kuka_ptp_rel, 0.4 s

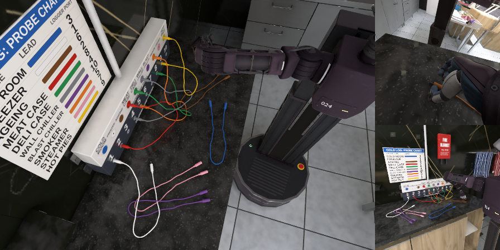R joints 99 62 113 90 -134 -72 154, -51 -493 26, -38 -2 -93, 15 98 -8, 18, tips 14 18 90, 14 60 91, 6 36 62, -8 34 56, -18 33 50. Torso joints 737. Base. Camera 758 -249 903, -43 -25 -87, -45 89 -3

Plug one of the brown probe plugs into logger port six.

PTP_REL {A1 -1.14, A2 -0.11, A3 1.64, A4 -1.65, A5 -1.40, A6 -1.23, A7 2.28}
GRIP(14.3)
SET_thumb({thumb_x 0.3, thumb_y 2.4, thumb_z -0.2})
SET_index({index_x 0.1, index_y -1.1, index_z -0.3})
